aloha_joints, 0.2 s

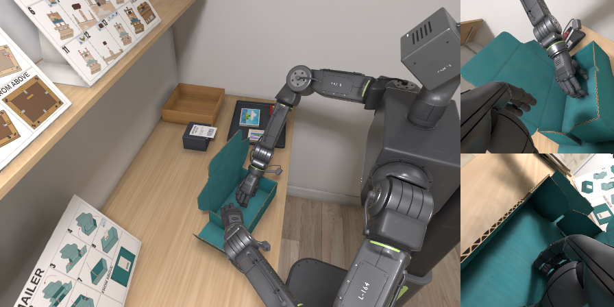R joints 86 17 -143 88 73 1 12, 453 -29 815, 2 -1 -100, 23 97 0, 51, tips 12 8 105, 18 73 105, 3 71 105, -10 71 102, -23 73 92. L joints 8 60 -28 116 87 -38 -47, 438 187 951, 25 -24 -94, -39 86 -33, 81, tips 13 10 103, 17 -90 104, 3 -90 105, -10 -90 102, -24 -88 86. Torso joints 811. Base. Camera 252 688 1763, 27 -68 -69, -93 -38 1
[0.144, 1.053, -0.492, 2.029, 1.512, -0.658, -0.815, 1.00, 0.013, 0.010, 0.103, 0.017, -0.090, 0.104, 0.003, -0.090, 0.105, -0.010, -0.090, 0.102, -0.024, -0.088, 0.086, 1.505, 0.293, -2.496, 1.536, 1.266, 0.018, 0.203, 0.63, 0.012, 0.008, 0.105, 0.018, 0.073, 0.105, 0.003, 0.071, 0.105, -0.010, 0.071, 0.102, -0.023, 0.073, 0.092, 0.811, 0.000, 0.000, 0.000]

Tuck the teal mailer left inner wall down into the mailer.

[0.150, 1.050, -0.494, 2.027, 1.509, -0.663, -0.810, 1.00, 0.013, 0.011, 0.103, 0.018, -0.090, 0.104, 0.003, -0.090, 0.105, -0.010, -0.090, 0.102, -0.023, -0.088, 0.086, 1.474, 0.293, -2.505, 1.508, 1.258, 0.048, 0.196, 0.72, 0.017, 0.002, 0.105, 0.018, 0.071, 0.106, 0.003, 0.072, 0.105, -0.010, 0.071, 0.102, -0.023, 0.073, 0.091, 0.810, 0.000, 0.000, 0.000]
